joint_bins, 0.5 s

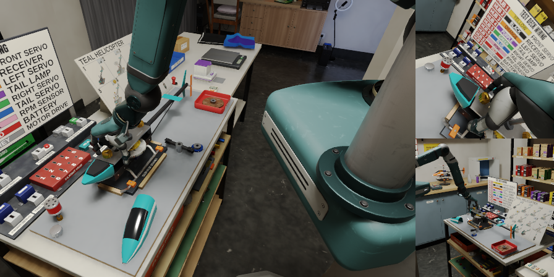R joints -59 61 101 -20 0, 341 503 134, 1 1 -100, 51 86 1, 49, tips 16 4 125, 15 93 125, 6 44 74. Torso joints 873. Base. Camera -188 359 604, 76 -17 -63, -18 -98 5

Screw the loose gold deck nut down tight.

129 119 146 120 127 128 127 128 128 128 127 128 128 128 128 128 128 128 128
